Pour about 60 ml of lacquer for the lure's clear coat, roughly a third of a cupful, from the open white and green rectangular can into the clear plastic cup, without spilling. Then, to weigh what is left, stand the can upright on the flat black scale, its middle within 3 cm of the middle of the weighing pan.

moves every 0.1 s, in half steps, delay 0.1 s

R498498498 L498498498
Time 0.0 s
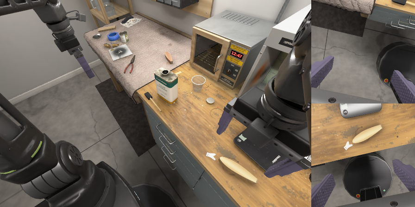C551 R538585284500600500557500418110e491512213 L413585378500600500557500418110e414511293

L506502499501502496500
L516510504502506492500
R501500496 L529522507503510486500
L544532512503516478500
L554538516504518474500
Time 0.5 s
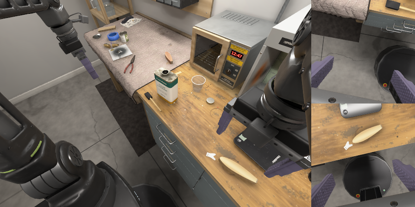C551 R538585284500600500557500418110e491512213 L418589379508600501552497415110e413511294

R498498498 L557540519504520472500
L558540517505520470500
L560540516505520470500
L558540517505520470500
L558538517505520470500
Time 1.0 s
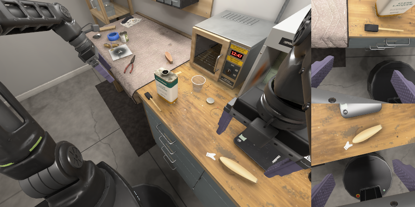C551 R538585284500600500557500418110e491512213 L435602385537593499530487405110e407515305

L558538517507520471500
L558538515507520471500
L558538515505520470500
L558536515505520470500
L556536515505520470500
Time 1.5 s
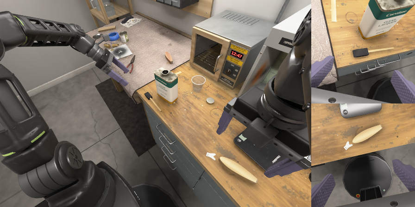C551 R538585284500600500557500418110e491512213 L450612390558581493509485401110e403521316

L556538515505520470500e472554559
L556538515507520471500
L554536514507520471500
L553534512505520470500
L551534510505520470500
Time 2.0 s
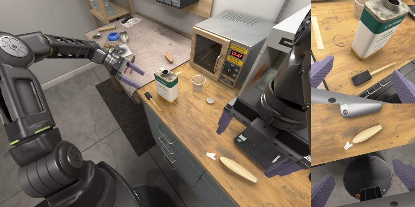C551 R538585284500600500557500418110e491512213 L466623395576563483485490402110e397537333

L547532502504518472500
L540528495504518472500
L530522493503514478500
L518514492504508484500
L510506492502504490500
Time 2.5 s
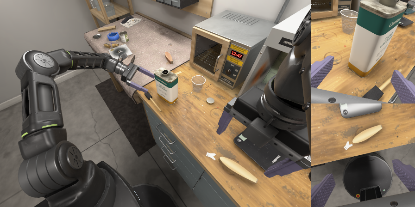C551 R538585284500600500557500418110e491512213 L476631395585544471468498405110e396557345

hold
hold
hold
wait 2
L499496496
hold
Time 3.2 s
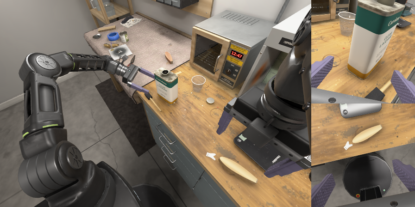C551 R538585284500600500557500418110e491512213 L477632395586542470467500406110e396560346

hold
L501498496
L516500491
L535502483
L552504477500502500500
L561506473
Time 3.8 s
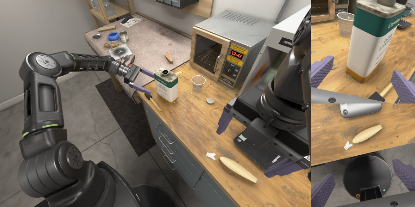C551 R538585284500600500557500418110e491512213 L481632393586542470467500406110e396559346

L557506476
L548502480
L539500482
L534498485502500500487
L526498485
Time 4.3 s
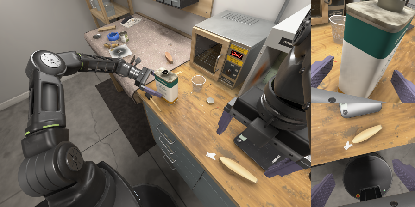C551 R538585284500600500557500418110e491512213 L495634387585542469466500406110e401559347

L517498487500498500474
L507498489
L500498490500500500462
L500498490
L500498490500500500460
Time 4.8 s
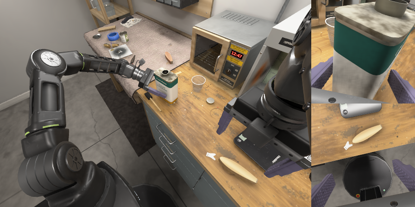C551 R538585284500600500557500418110e491512213 L499634385586542470467500406093e402558347

L498498491500500500460
L498498491500500500490
L499498494500500500460
L499498496500500500490
L498498498500500500490
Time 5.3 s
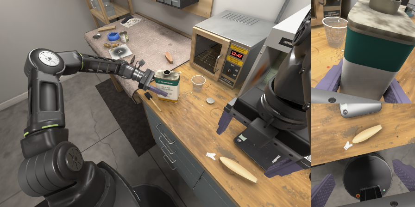C551 R538585284500600500557500418110e491512213 L499634383586542470467500406060e401557347

L500496498500500500460
L500496498500500500460
L500498498500500500490
L500498498500500500490
L498498498500500500490
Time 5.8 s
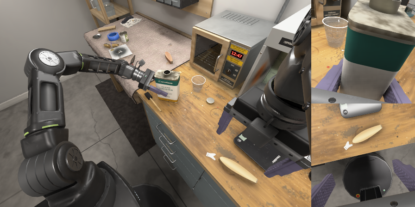C551 R538585284500600500557500418110e491512213 L499634383586542470467500406060e401557347

hold
hold
L503480495498500502500
L510462490491498502500
L527448481483496504500
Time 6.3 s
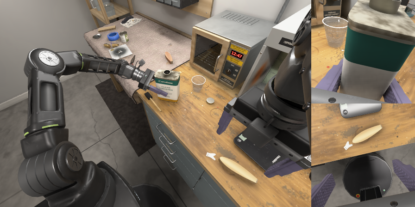C551 R538585284500600500557500418110e491512213 L499633383585542470467499406060e401556346

L539448474476496505500
L548464468470496506500
L553484465468494507500
L555494465467492509500
L555494465467492509500
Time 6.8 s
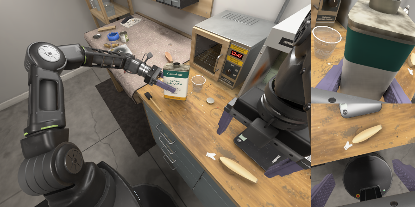C551 R538585284500600500557500418110e491512213 L510624377584539464472474407060e407552346

L555492465466494507500
L555492465466494507500
L555494465467492509500
L553494467467492509500
L545494471468494507500
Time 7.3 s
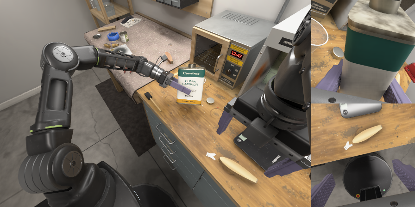C551 R538585284500600500557500418110e491512213 L526623368584534457482444419060e416555348

L536494477468494507500
L525496481466494507500
L517498487466492505500
L510500492466494505500
L505500495466494505500
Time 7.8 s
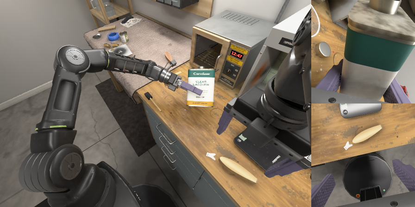C551 R538585284500600500557500418110e491512213 L536623362585524453492418443060e422561351

L503498495467494503500
L501494494467496503500
L499492494469498503500
L501490494471498502500
L499488494473500502500
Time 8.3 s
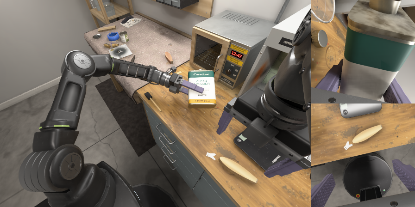C551 R538585284500600500557500418110e491512213 L536622361586513450497405469060e423565352

L499486494473500502500
L499488494479500501500
L499490496485500501500
hold
hold
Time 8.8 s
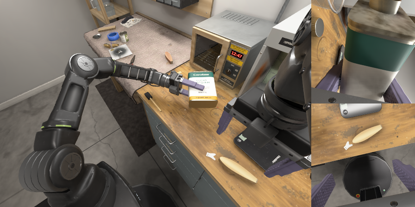C551 R538585284500600500557500418110e491512213 L536620361586504448499400491060e424568353

hold
hold
hold
hold
hold
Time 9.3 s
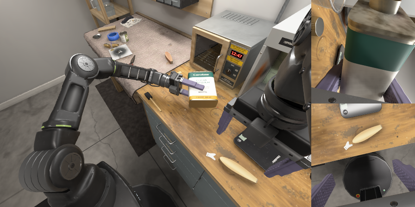C551 R538585284500600500557500418110e491512213 L536620361586504448499400491060e424568353

hold
hold
hold
hold
hold
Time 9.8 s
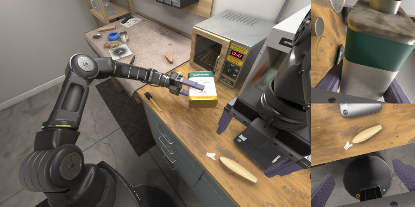C551 R538585284500600500557500418110e491512213 L536620361586504448499400491060e424568353

hold
hold
hold
hold
L500492498496500501500
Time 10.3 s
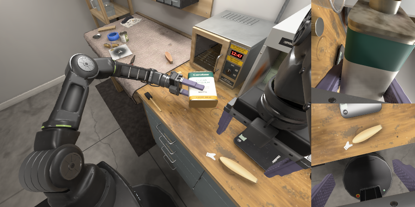C551 R538585284500600500557500418110e491512213 L536620361586504448499400491060e424568353

L500488498490500500500
L500484498485500501500
L500482498485500501500
L502484498487500501500
L500486500488500499500
